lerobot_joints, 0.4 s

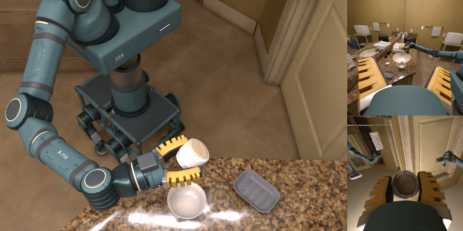R joints 67 98 105 79 146 -57 105, 655 -299 292, 46 88 11, -88 47 0, 49. L joints 21 19 3 100 65 83 51, 540 195 471, 18 -98 -7, -98 -18 -11, 87. Torso joints 217. Camera 834 -550 890, -39 42 -82, 72 70 2
{"right_j1.pos": 67.0, "right_j2.pos": 98.0, "right_j3.pos": 105.3, "right_j4.pos": 79.2, "right_j5.pos": 146.0, "right_j6.pos": -57.2, "right_j7.pos": 104.6, "right_grip.pos": 57, "left_j1.pos": 21.0, "left_j2.pos": 19.3, "left_j3.pos": 3.4, "left_j4.pos": 99.5, "left_j5.pos": 65.3, "left_j6.pos": 83.4, "left_j7.pos": 51.3, "left_grip.pos": 100, "t1.pos": 216.7}

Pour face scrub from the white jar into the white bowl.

{"right_j1.pos": 67.3, "right_j2.pos": 101.2, "right_j3.pos": 105.0, "right_j4.pos": 77.8, "right_j5.pos": 144.8, "right_j6.pos": -58.6, "right_j7.pos": 102.1, "right_grip.pos": 45, "left_j1.pos": 20.9, "left_j2.pos": 19.3, "left_j3.pos": 3.4, "left_j4.pos": 99.4, "left_j5.pos": 65.3, "left_j6.pos": 83.2, "left_j7.pos": 51.5, "left_grip.pos": 100, "t1.pos": 215.6}
